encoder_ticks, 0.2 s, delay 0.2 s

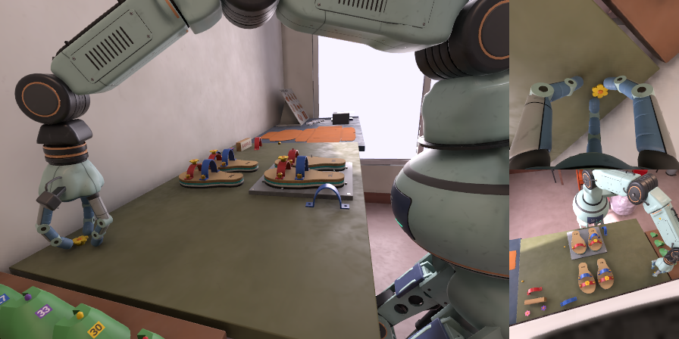R joints -24 60 52 -7 53 23, 624 278 19, 12 1 -99, 99 8 13, 36, tips 0 -27 147, 21 13 146, -22 13 146. Torso joints 261. Base. Camera 161 571 254, 33 -90 -29, -94 -32 -8
1777,2734,2637,1969,2654,2304,36,0,-27,147,21,13,146,-22,13,146,261,0,0,2048

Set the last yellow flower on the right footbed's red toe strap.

1776,2722,2639,1970,2664,2303,40,0,-28,147,24,14,147,-24,14,147,261,0,0,2048
